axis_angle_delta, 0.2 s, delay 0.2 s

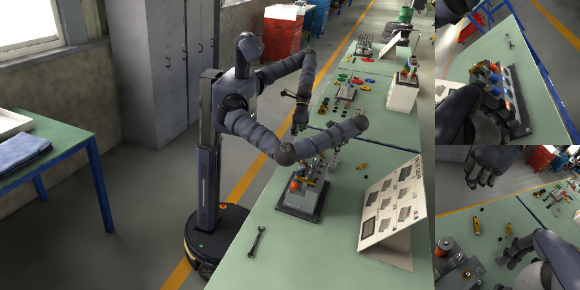R 540 -102 1089, -5 3 -100, -29 96 4, 26, tips 15 26 124, 23 67 126, 7 68 125, -10 40 66, -21 40 60. L 340 29 1059, 0 0 -100, -11 99 0, 0, tips 15 -43 124, 24 -52 125, 6 -51 125, -10 -41 60, -21 -40 55. Base. Camera 468 -1398 1823, -30 80 -53, 93 37 3

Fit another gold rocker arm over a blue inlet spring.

right position: 0.0 0.0 0.0; gripper: 2.7; thumb: 0.0 0.0 0.0; index: 0.0 0.0 0.0; middle: 0.0 0.0 0.0; ring: 0.0 0.0 0.0; little: 0.1 0.0 -0.1
left position: 0.0 0.0 0.0; thumb: 0.1 -0.3 -0.1; index: 0.0 0.2 -0.1; middle: 0.0 0.2 -0.1; ring: 0.0 0.0 0.0; little: 0.0 0.0 0.0
base: 0.0 0.0 12.3
